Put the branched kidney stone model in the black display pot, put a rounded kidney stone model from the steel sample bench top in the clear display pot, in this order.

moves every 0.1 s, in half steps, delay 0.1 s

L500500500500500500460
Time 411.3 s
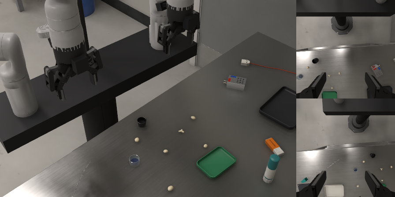C543 R448655431500600500579500562085e372579449 L516663489500600500579500562085e518573567

L500506487500500500460
L502516465500500500460
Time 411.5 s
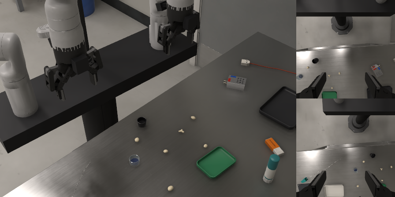C543 R448655431500600500579500562085e372579449 L516664488500600500579500562085e518573566

L504528444500502500500
L504536430
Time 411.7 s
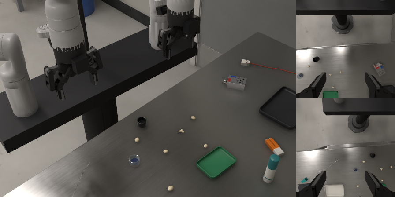C543 R448655431500600500579500562085e372579449 L516666484500600500579500562085e519574563

L501540422500502500460
L502544420500502500460
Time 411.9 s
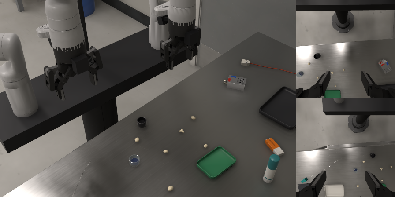C543 R448655431500600500579500562085e372579449 L516670475500600500579500561063e520578555

L506546420498502499472
L504552421
